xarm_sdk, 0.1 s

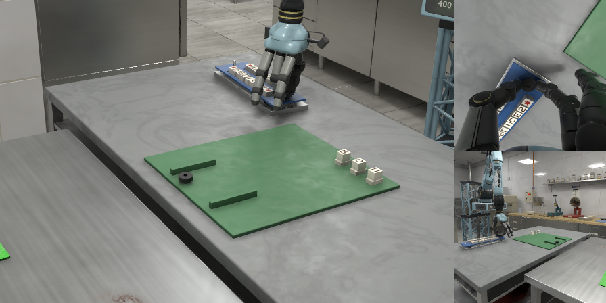R 467 -311 58, 1 0 -100, 99 16 1, 23, tips 0 -27 175, 30 95 176, 0 19 177, -30 95 176. Camera 1883 734 702, -68 -60 -42, -66 75 2
arm.set_servo_cartesian([467.4, -311.1, 58.2, 179.2, 0.4, 99.2])
arm.set_gripper_position(126)
arm.move_thumb(0.0, -27.4, 175.4)
arm.move_index(30.3, 94.5, 176.2)
arm.move_middle(0.0, 18.5, 177.4)
arm.move_ring(-30.3, 94.9, 176.5)

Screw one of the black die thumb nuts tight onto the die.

arm.set_servo_cartesian([468.1, -310.9, 56.0, 179.7, 0.2, 71.8])
arm.set_gripper_position(43)
arm.move_thumb(0.0, -14.6, 171.4)
arm.move_index(30.3, 94.9, 175.8)
arm.move_middle(0.0, 4.1, 171.9)
arm.move_ring(-30.3, 95.2, 176.4)
